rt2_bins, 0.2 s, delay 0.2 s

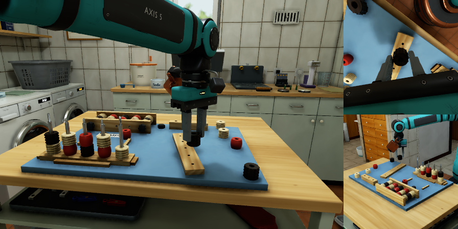R 475 -244 989, 0 -1 -100, -67 74 -1, 36. Camera -37 -218 1180, 96 6 -26, 6 -100 0

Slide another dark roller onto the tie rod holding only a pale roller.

0 131 161 145 128 128 128 194
